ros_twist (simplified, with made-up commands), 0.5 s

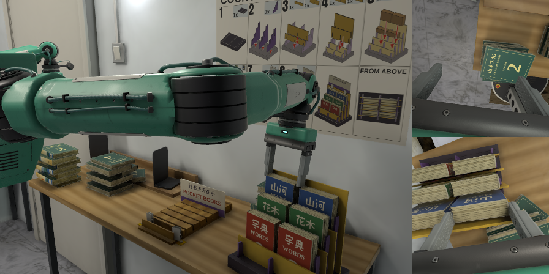R 526 -561 1003, -14 2 -99, 9 100 1, 81. L 442 490 1096, 1 0 -100, 0 -100 0, 110. Base. Camera -147 -945 1283, 70 67 -24, 69 -73 -1

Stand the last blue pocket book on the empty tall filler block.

right_twist: {linear: {x: 0.000, y: 0.000, z: -0.013}, angular: {x: -0.01, y: 0.00, z: -0.01}}
right_gripper: {position: 0.075}
left_twist: {linear: {x: 0.000, y: 0.000, z: 0.000}, angular: {x: 0.00, y: 0.00, z: 0.00}}
left_gripper: {position: 0.110}
cmd_vel: {linear: {x: 0.000, y: 0.000}, angular: {z: 0.000}}
